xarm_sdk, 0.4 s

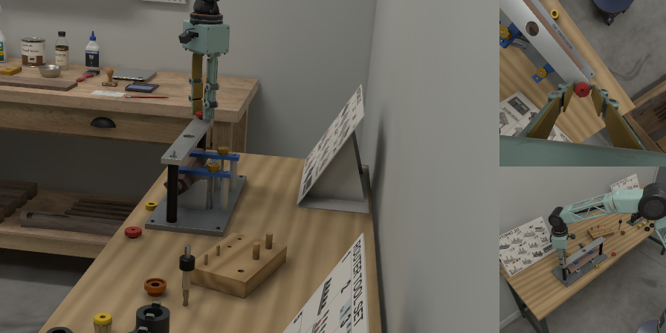R 851 106 1060, 0 0 -100, -34 94 0, 49. Camera 386 -1909 1558, 28 91 -30, 96 -27 6
arm.set_servo_cartesian([851.5, 105.8, 1060.0, 180.0, 0.2, -160.1])
arm.set_gripper_position(237)

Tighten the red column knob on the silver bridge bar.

arm.set_servo_cartesian([851.7, 105.8, 1060.3, 180.0, 0.2, -131.6])
